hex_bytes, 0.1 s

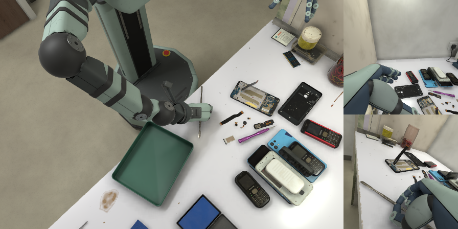R 43 805 382, 10 90 42, 99 -8 -8, 0, tips 15 30 90, 16 44 92, 5 36 62, -9 34 56. L 282 563 552, -38 66 -65, -86 -1 50, 81, tips 13 10 103, 18 -89 104, 3 -89 105, -11 -90 102. Camera 803, -6 91 41, 100 7 0

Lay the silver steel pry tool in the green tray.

80D8077DD800800800FFF80A8127F68067EB7F28017FF7EB8008007F3800800800800800800000800800800800800800800800800800800800
